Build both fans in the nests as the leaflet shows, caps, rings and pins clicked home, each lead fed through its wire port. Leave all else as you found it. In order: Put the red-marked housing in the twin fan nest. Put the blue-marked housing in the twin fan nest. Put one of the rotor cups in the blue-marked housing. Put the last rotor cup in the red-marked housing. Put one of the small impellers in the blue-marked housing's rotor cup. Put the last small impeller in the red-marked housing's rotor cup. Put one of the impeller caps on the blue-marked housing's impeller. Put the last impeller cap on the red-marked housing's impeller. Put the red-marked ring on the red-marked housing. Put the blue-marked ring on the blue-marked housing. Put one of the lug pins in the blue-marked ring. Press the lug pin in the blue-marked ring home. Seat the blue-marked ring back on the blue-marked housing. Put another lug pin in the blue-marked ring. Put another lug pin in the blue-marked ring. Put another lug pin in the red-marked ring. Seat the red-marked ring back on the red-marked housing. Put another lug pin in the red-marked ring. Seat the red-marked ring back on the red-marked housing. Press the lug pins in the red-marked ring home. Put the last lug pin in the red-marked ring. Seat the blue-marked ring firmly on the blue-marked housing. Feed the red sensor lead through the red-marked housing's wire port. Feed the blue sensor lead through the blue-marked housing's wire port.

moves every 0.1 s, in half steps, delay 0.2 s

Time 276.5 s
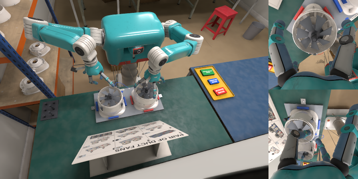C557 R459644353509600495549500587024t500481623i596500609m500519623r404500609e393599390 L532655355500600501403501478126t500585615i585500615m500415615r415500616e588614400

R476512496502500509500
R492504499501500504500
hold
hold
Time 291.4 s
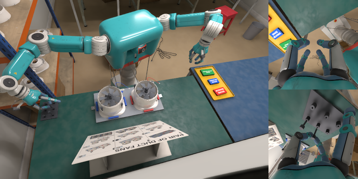C557 R391675330547588498504500600007t500490622i590500614m500510623r410500614e377630402 L605647403500600500414500449031t500522623i522500623m500478623r478500623e635612466

R503440500i494500504r506500504e502494490
R519440495500498500500i494500503r506500503
R544444487500496500500
R569448480500494500500
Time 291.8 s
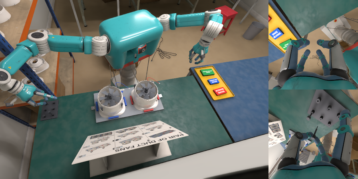C557 R392663330547588498504500600007t500490622i583500618m500510623r416500618e378628401 L605648403500600500414500449031t500522623i522500623m500478623r478500623e635612466

R588452478498492501500i496500502r504500502
R599458479500486503500
R603464481500482503500e519488448
R606468481500478503500e524488441
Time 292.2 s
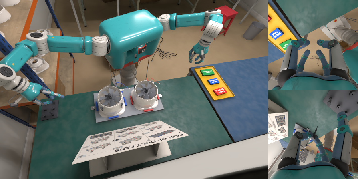C557 R408652325546589500498501600007t500490622i578500621m500510623r422500621e380624396 L605647403500600500414500449031t500522623i522500623m500478623r478500623e635612466

R604472485498476504500e529486440
R608478490498474504500
R609482491500472503500
R609486494501470502500
